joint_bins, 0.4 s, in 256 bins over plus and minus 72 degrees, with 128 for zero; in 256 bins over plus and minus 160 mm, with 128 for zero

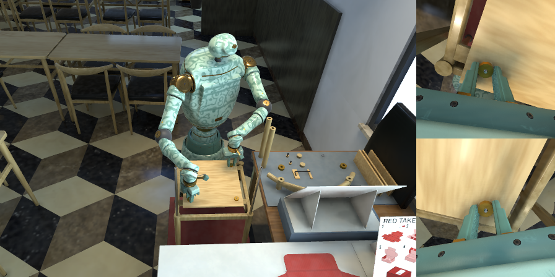R joints 43 41 -22 71 84 -115 132, 531 -446 742, 0 0 -100, 100 -2 0, 24. L joints 77 -8 -96 68 97 -94 -93, 444 -104 742, 0 0 -100, -36 -93 0, 24. Torso joints 262. Base. Camera 1354 -957 1976, -62 45 -65, 56 83 5

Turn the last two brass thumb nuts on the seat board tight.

128 128 128 128 128 128 127 84 128 128 128 128 128 128 128 84 128 128 128 128
